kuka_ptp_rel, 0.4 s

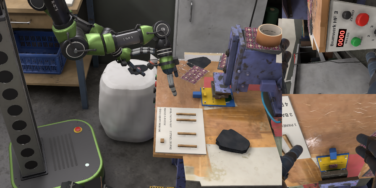R joints 0 7 88 -39 -92 -67, 547 -297 84, 29 -3 -96, 32 94 7, 92, tips 0 -55 145, 12 54 147, -12 54 147. L joints -31 -4 69 -10 -34 17, 524 -3 -6, 89 -33 -30, -29 10 -95, 126, tips 0 75 145, 12 -74 147, -12 -74 147. Torso joints 693. Base. Camera 45 -1465 1110, 22 73 -65, 95 -30 -1

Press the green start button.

R: PTP_REL {A1 -0.04, A2 -0.22, A3 0.38, A4 -0.01, A5 -0.13, A6 -0.05}
R: GRIP(92.9)
L: PTP_REL {A1 0.79, A2 5.64, A3 -7.80, A4 0.14, A5 2.27, A6 -0.60}
